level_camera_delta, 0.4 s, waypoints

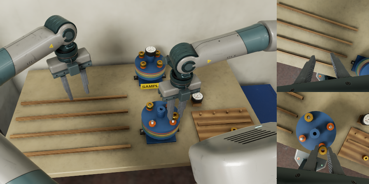R 127 683 532, 0 100 0, 94 0 33, 28. L -223 626 590, 0 100 0, 86 0 51, 50. Camera 1688, -1 73 69, 100 1 0

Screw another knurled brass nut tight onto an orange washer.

R496504500500497500486 L500500500500500500501
